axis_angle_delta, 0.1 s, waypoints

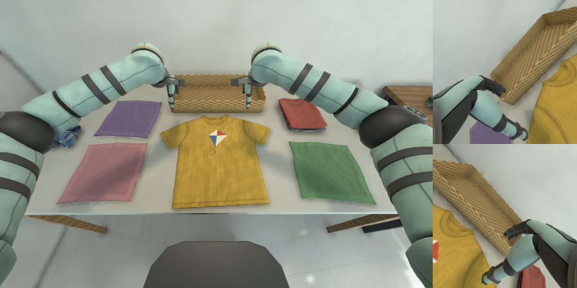R 642 -114 188, 0 0 -100, 100 0 0, 75, tips 13 -4 105, 18 83 106, 3 85 105. L 641 158 188, 0 0 -100, -100 1 0, 75, tips 13 4 105, 18 -83 106, 3 -84 105. Base. Head 0 45. Camera 153 0 558, 60 0 -80, 0 -100 0

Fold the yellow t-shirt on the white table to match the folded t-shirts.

right position: 1.0 0.0 -5.0; rotation: 0.12 -0.47 0.87 0.6; gripper: 5.4; thumb: 0.0 1.0 0.0; index: 0.0 -1.1 0.0; middle: 0.0 -1.3 0.0
left position: 1.0 -1.0 -4.0; rotation: -0.87 0.32 0.38 0.5; gripper: 5.4; thumb: 0.0 -1.0 0.0; index: 0.0 1.1 0.0; middle: 0.0 1.3 0.0
base: 0.0 0.0 0.0
head: 0.1 0.0
